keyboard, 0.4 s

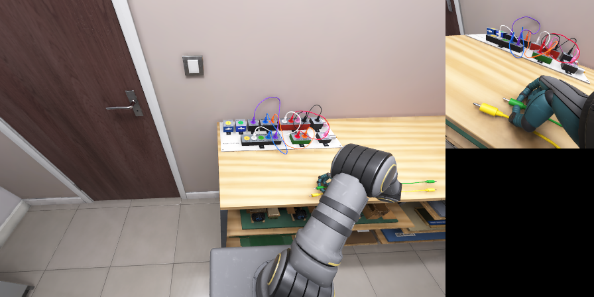R 394 647 383, -50 87 -3, -6 0 100, 2, tips 14 26 91, 16 46 92, 5 36 55. Base. Camera 645, 0 73 68, 100 0 0

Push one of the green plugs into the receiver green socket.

> a17 r43 w21 i2 q1 l7 x2
